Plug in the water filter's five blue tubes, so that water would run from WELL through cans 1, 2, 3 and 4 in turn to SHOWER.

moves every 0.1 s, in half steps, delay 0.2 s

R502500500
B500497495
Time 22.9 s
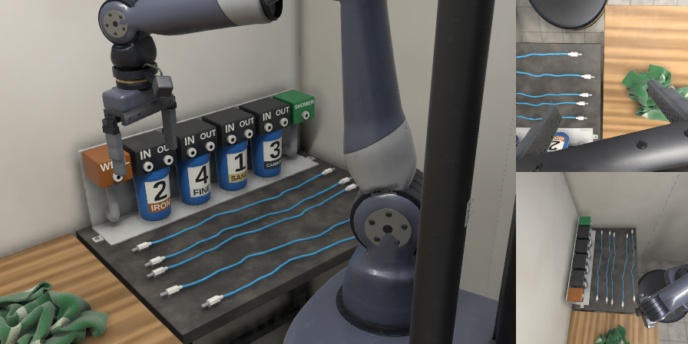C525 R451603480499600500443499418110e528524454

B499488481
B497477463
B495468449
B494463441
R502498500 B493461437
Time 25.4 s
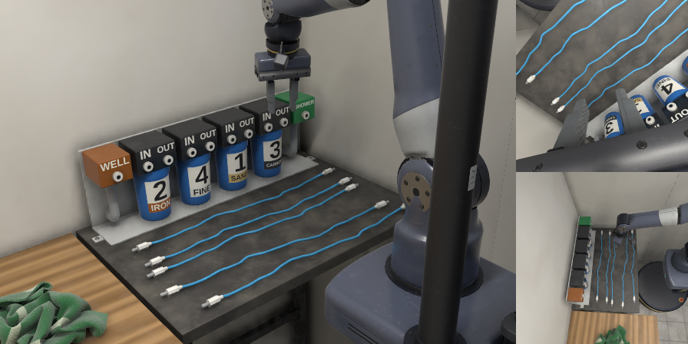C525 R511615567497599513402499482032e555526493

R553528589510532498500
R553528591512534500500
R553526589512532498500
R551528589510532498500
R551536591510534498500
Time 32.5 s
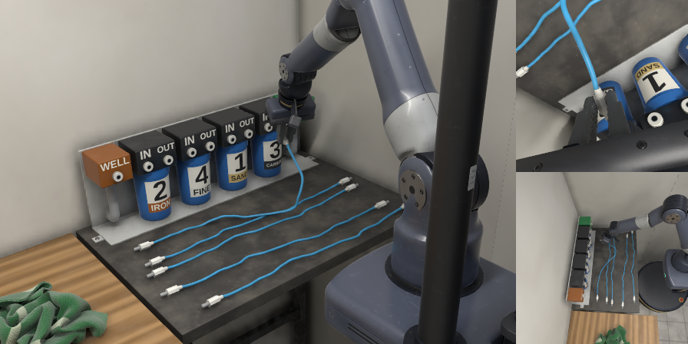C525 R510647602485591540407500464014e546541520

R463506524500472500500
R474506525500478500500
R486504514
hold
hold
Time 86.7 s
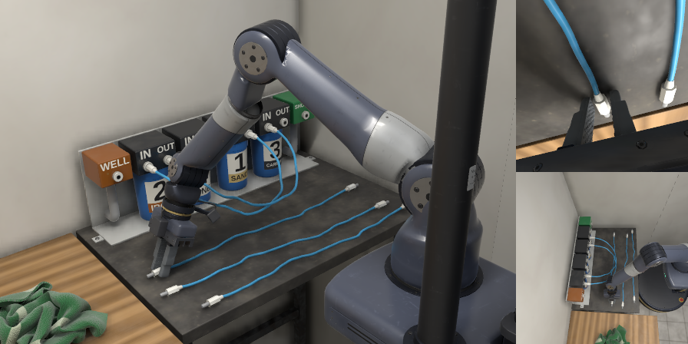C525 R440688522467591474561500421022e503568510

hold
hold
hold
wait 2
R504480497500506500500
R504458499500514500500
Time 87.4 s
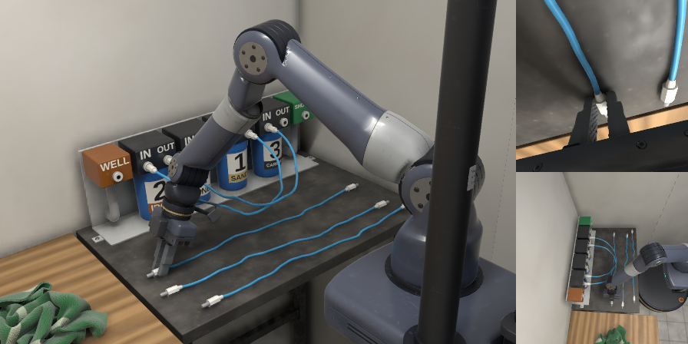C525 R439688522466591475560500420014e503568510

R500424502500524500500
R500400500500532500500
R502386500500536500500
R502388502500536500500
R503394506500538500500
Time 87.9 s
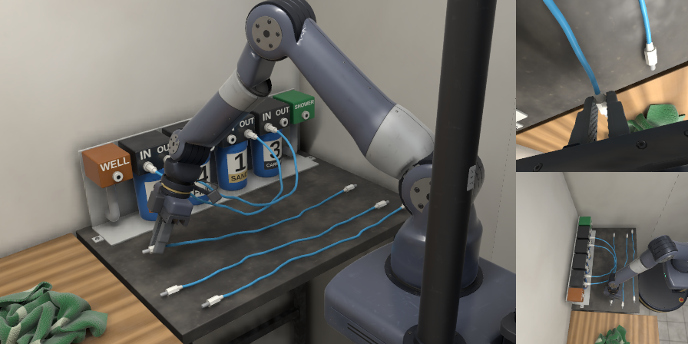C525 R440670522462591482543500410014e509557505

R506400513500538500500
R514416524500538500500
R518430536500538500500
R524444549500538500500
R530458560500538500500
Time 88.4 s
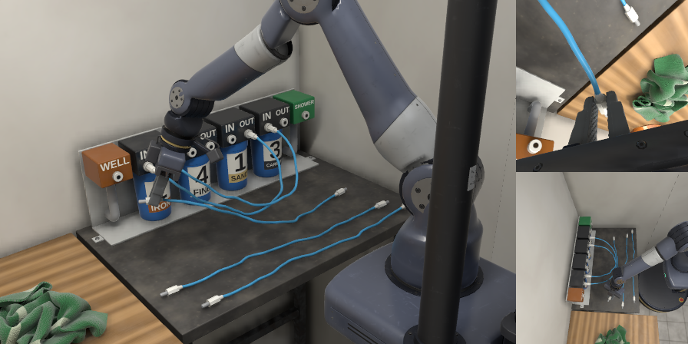C525 R442644526458591496509500400014e523540496

R536472571500538500500
R539484581500538500500
R543492588500540500500
R545496592502540500500
R545498592502538500500
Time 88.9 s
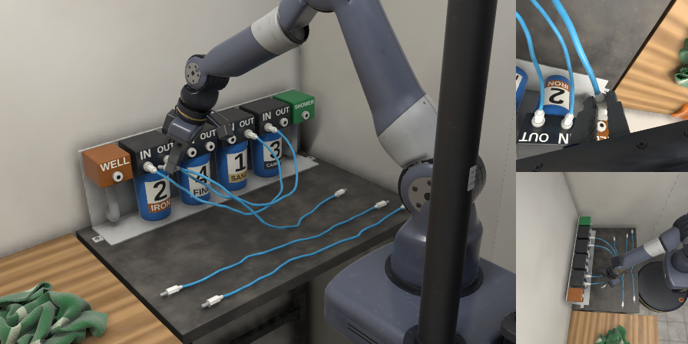C525 R450636544459591511473499404014e530536497

R545500590500538500500
R540506587500538500500
R533514582502538500500
R519532570502538500500
R507548556500536498500
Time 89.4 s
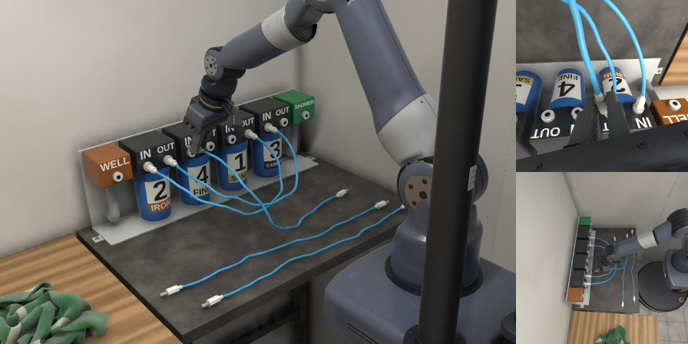C525 R462637569466591524440499420014e533538504

R496548537500528500500
R492540524502520500500
R495520509502510500500
hold
hold
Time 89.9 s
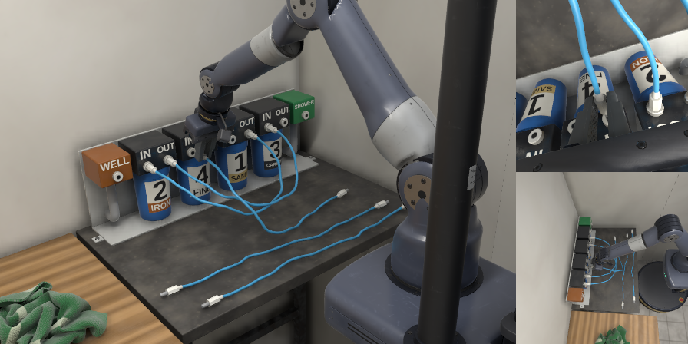C525 R462648581474591533421500438014e526546513

hold
hold
R497498507
R492498513
R490498514
R492498511
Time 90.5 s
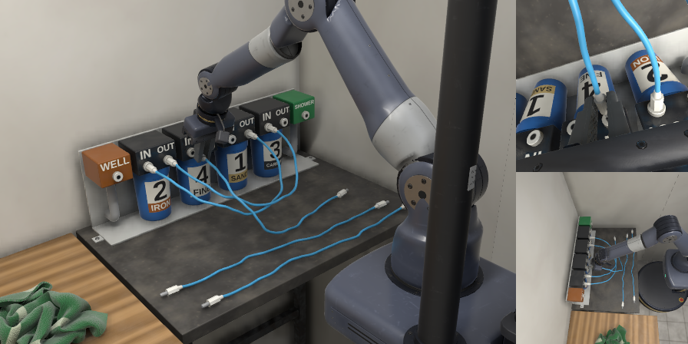C525 R461648582474591533421500439014e525547513

R492498511500502502500
R494498511502502502500
R495496509
R497496507
hold
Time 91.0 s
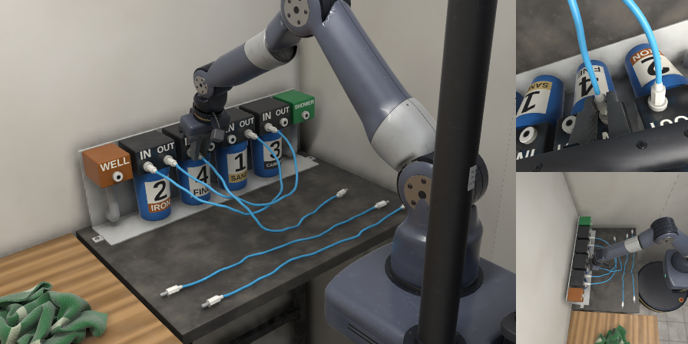C525 R459648584475591533421500439014e524550515

hold
R494496511503500504500
R489496518505500505500
R485494523
R482494525507500505500
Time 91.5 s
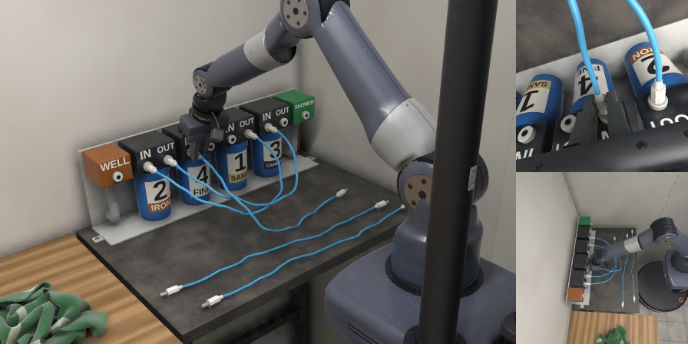C525 R458648585474591533421500439014e523551516

R482494525
R483494523
R483494523
R483494523505500505500
R490494514505500503500
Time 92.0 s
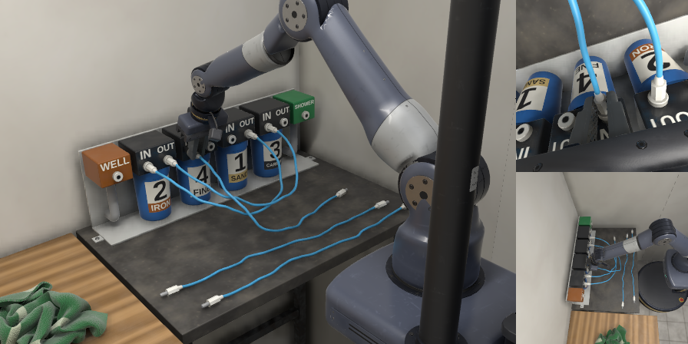C525 R457648586475591533421500439014e523552517

R499494504503500504500
R502496500502500502500
R504496497
R504496497500500500500
hold
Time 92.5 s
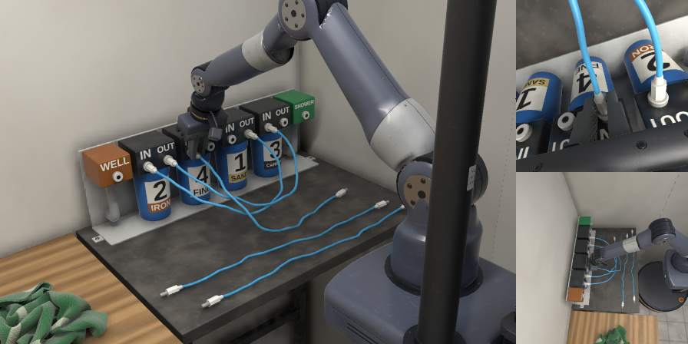C525 R457648586475591533421500439014e523552516

hold
R504496497500500500515
hold
hold
hold
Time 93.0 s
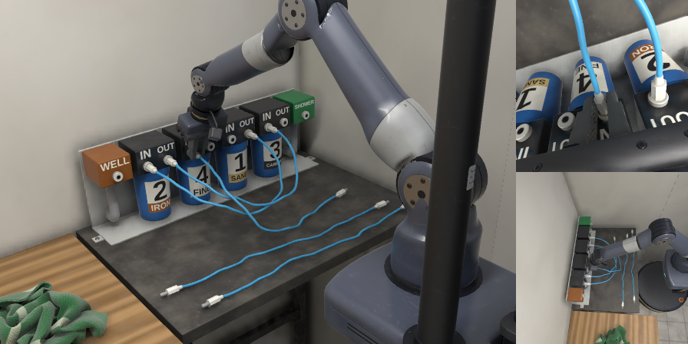C525 R457648586475591533421500439019e523552516

hold
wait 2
R507480493500502500500
R516462489500506500500
R541446489500516502500
R570446495500524500500
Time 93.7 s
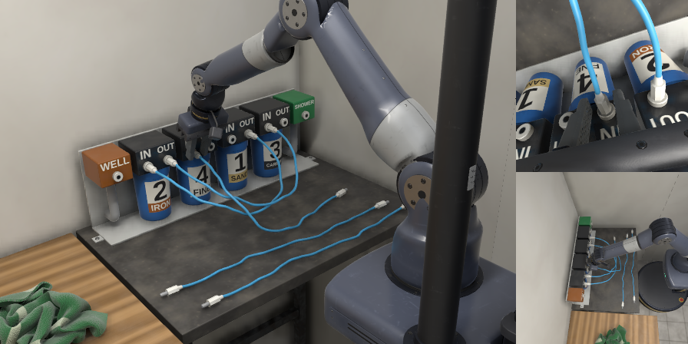C525 R458647586475591533421500439029e524551516

R592462507500530500500
R602488520500534500500
R607500525500536500500
R611500525500536500500
R611498525502534500500
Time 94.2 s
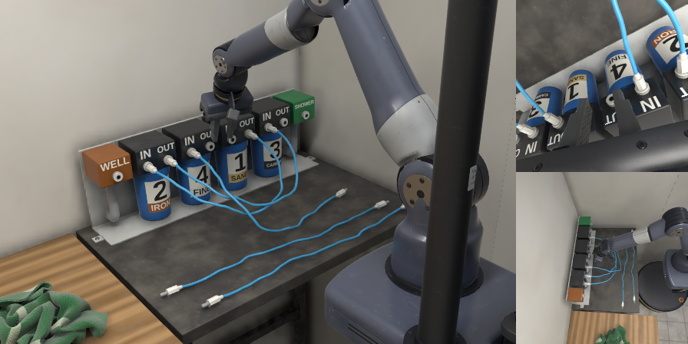C525 R477637586482591538409499459029e534540510

R609500523500534498500
R609500523500536498500
R607500525500534500500
R607500525502534500500
R609504523500536498500
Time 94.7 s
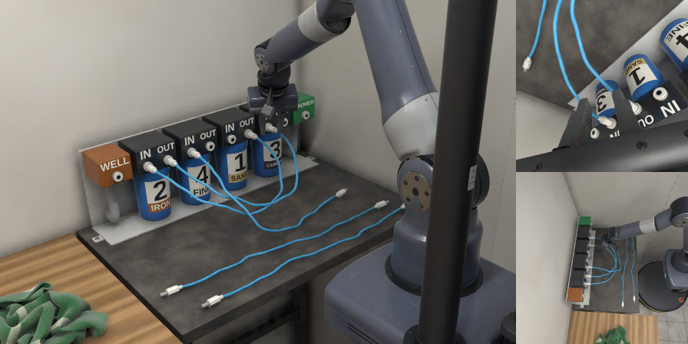C525 R506637593496591541400500491029e545536510

R601510522500536498500
R595522521500536500500
R579540516502538500500
R563554512502538498500
R544572509500538498500
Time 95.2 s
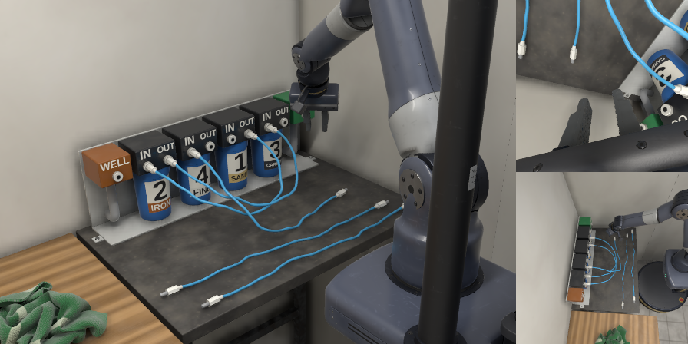C525 R534640600510591540403499524029e553536514

R529586505500536500500
R516598501502536500500
R506598499502534500500
R502578498500526500500
R501552496500516500500
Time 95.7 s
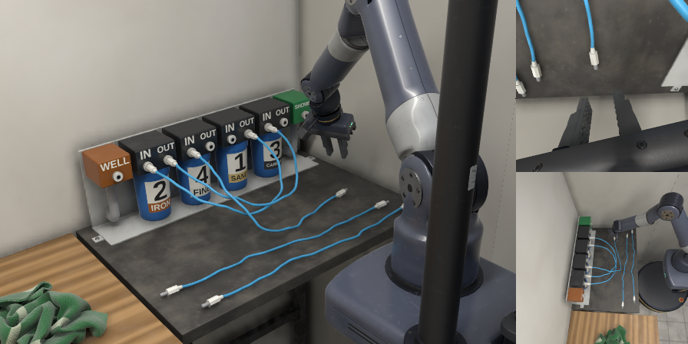C525 R545661602524591535417500556029e550547528

R499524496500508500500
R500506498
hold
hold
hold
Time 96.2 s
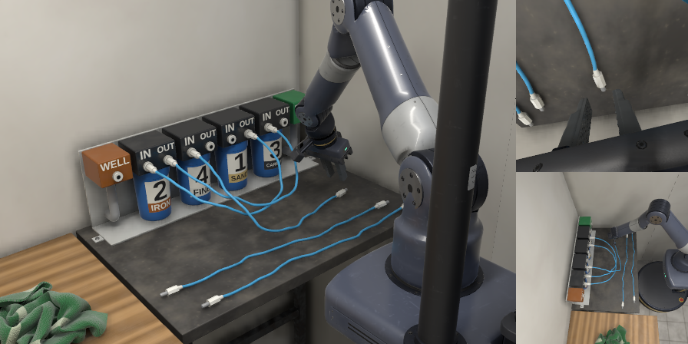C525 R545674602528591531426500568029e546555535

hold
hold
R500500498
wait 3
R504514499
R507534503502500500500
R509546505
R509546505
R507540505
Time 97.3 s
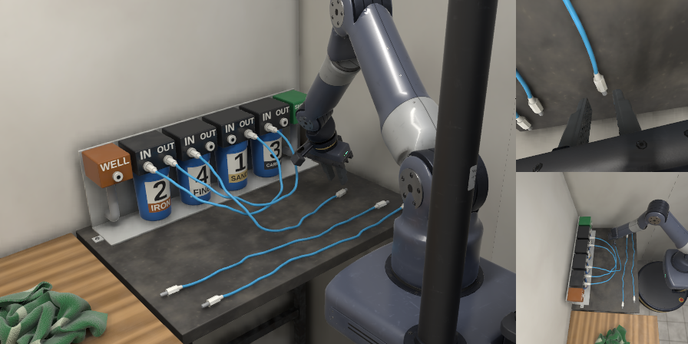C525 R546677602529591531426500568029e546558537

R505530505500500500493
R504518501
R502510500
hold
hold
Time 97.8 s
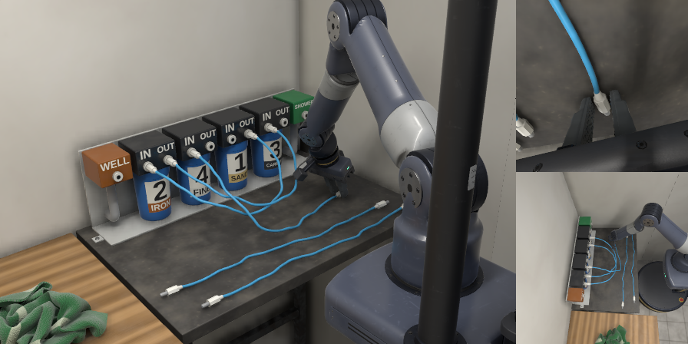C525 R547687604529591531426500567022e545565542

R502500498500500500478
hold
R502500498
hold
hold
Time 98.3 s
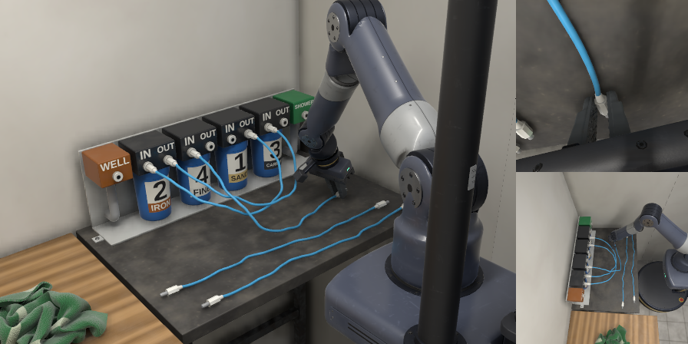C525 R547688604529591531426500567014e545565542

hold
R502482498500494500500
R502460498500484500500
R500434500500474502500
R500418502500468502500
R500406502500464500500
R500408500500464500500
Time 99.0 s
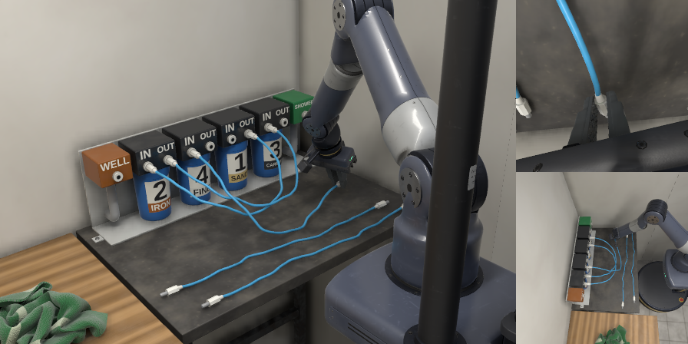C525 R547678604524591535417500556014e548559538

R500410500500464500500
R498412502500462500500
R493420505500462500500
R487426510500462500500
R482438513500464500500
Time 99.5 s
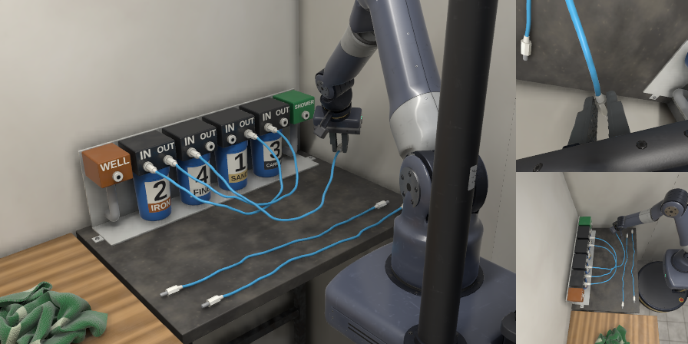C525 R547653604510590541403500524014e555542524

R475444518500464500500
R466454526500462500500
R458466531498462500500
R451480534498462500500
R444490539500462500500
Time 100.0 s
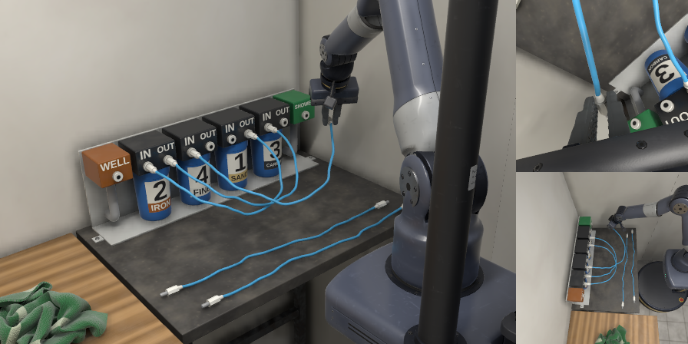C525 R539638610495591542401500490014e559537518

R444504539502462500500
R448518539500464500500
R457534535500464500500
R467544532500464502500
R476544524500470502500
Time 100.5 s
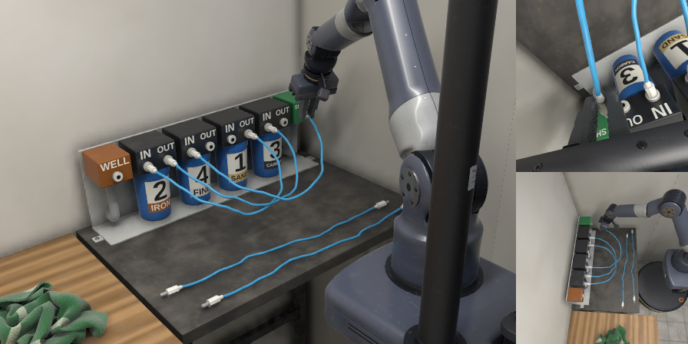C525 R525639620482591538410500456014e555544526

R486536516500480500500
R493520505502488500500
hold
hold
hold
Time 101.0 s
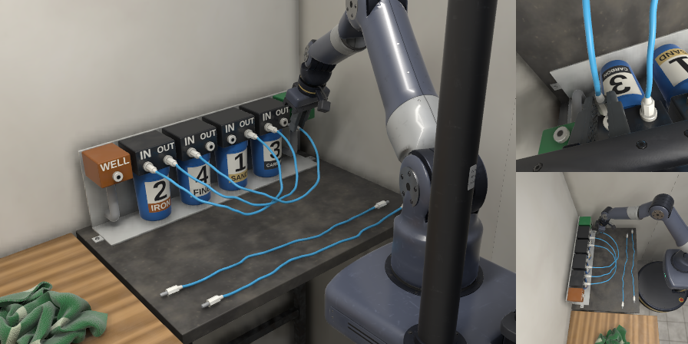C525 R520648626474591534421500439014e553553536

R502498500
hold
hold
hold
R497498505
R492498511498500500500
